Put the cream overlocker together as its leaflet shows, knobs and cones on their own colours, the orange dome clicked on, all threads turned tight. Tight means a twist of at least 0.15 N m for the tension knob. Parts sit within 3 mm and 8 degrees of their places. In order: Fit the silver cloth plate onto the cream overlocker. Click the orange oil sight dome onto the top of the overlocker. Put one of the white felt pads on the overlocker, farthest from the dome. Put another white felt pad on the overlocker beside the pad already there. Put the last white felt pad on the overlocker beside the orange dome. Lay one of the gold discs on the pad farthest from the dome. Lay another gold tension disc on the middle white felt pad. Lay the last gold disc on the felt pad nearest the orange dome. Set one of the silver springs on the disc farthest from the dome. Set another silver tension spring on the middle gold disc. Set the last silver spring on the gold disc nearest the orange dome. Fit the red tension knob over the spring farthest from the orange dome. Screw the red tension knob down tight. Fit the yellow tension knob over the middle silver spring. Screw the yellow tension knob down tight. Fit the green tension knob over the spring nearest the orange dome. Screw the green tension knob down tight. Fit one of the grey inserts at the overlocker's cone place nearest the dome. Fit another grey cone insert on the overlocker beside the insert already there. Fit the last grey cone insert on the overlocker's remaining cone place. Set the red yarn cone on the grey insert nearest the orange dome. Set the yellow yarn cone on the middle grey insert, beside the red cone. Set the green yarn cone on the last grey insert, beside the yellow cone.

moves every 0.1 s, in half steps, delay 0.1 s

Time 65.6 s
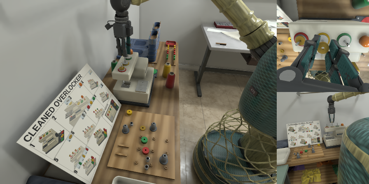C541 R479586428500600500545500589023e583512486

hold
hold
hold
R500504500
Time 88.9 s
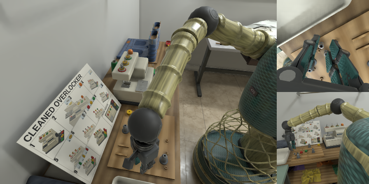C541 R502633305500600500445500583026e561543404

hold
hold
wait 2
R500500503
hold
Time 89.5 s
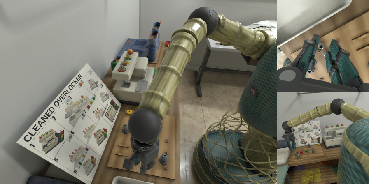C541 R502633305500600500445500583026e561543405

hold
R500498500
hold
R500502500
R500520500e493514503
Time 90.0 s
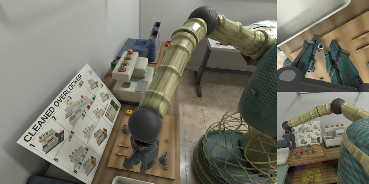C541 R502633305500600500445500583026e561543405

R500538500e490524500
R500550500e491526499
R501548498e493524495
R501536498
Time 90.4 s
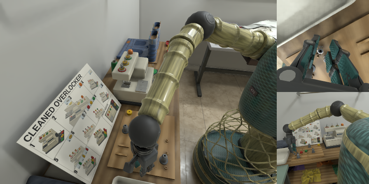C541 R502642305500600500445500583026e559548404

R500524500
R500512500
hold
hold
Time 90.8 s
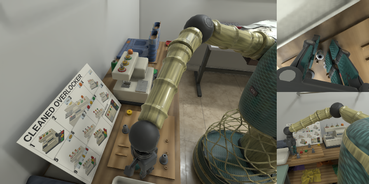C541 R502646305500600500445500583026e559550404

hold
R500498500500500500484
hold
hold
hold
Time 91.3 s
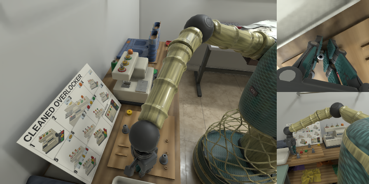C541 R502646305500600500445500583014e559550404

R500490500
R500474500500500500495
R500456510
R502446526500502500500
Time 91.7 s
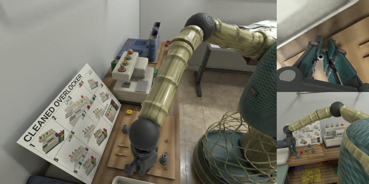C541 R502641306500600500445500583014e560547405

R501436547500506500500e503454551
R503430566500514500500e506446568
R500424576500520500500
R503422580501522498500
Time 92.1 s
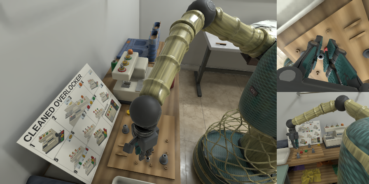C541 R502626318499600500453500588014e561535418

R503422580501524498500
R503424580501526498500e523442572
R503426583501526498500e523448572
R501426582501524498500e528448568
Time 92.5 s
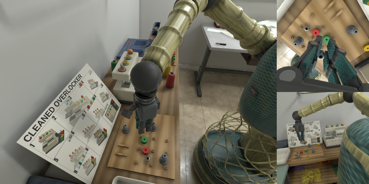C541 R502610335499600500470500595014e566521433

R500426583501524498500e532450566
R499428585501526498500e533454565
R493436590501526498500e533460565
R489442592501526498500e530468565
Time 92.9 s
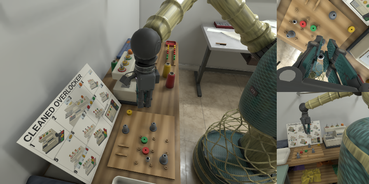C541 R502595354500600500488500599014e573511447

R482450595500526500500e528474564
R477458599500524500500e526480560
R473466601501524498500e523486558
R469474603503526500500e518492554
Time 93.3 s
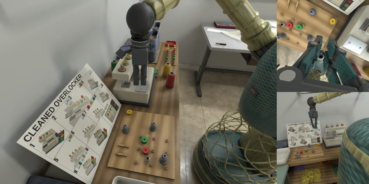C541 R497585375500600499506501600014e579507461

R465482602502526501500e515496552
R463488601500524500500e513500548
R462494600500524500500e508506545
R458498602503526500500e506510541
